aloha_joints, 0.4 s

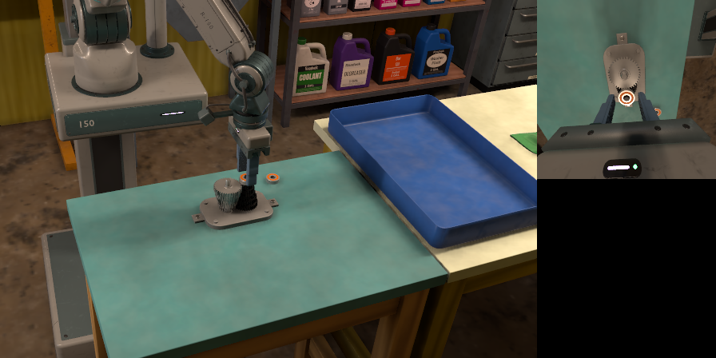R joints -3 36 31 113 -29 38 -40, 470 216 898, 0 1 -100, -100 -4 0, 41. Torso joints 535. Base. Camera 1510 -170 1676, -75 31 -58, 34 94 7
[-0.052, 0.626, 0.543, 1.980, -0.499, 0.667, -0.705, 0.37, 0.535, 0.000, 0.000, 0.000]

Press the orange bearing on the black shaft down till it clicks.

[-0.061, 0.639, 0.532, 1.981, -0.509, 0.652, -0.696, 0.37, 0.535, 0.000, 0.000, 0.000]
